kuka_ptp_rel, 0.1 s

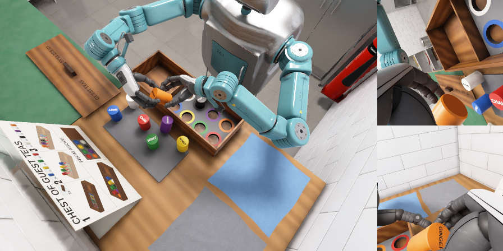R joints 102 23 -60 64 118 -78 14, 578 -25 237, -56 50 -66, 70 72 -4, 40, tips 15 19 124, 21 73 125, 4 74 125. L joints 94 34 -58 112 86 -56 -76, 550 -3 213, 77 -42 -47, 55 81 18, 60, tips 15 -9 124, 21 -84 125, 5 -84 125. Torso joints 173. Base. Camera 818 319 844, -34 -27 -90, -67 74 3

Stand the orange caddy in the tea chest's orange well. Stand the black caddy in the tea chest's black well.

R: GRIP(25.1)
L: GRIP(63.7)
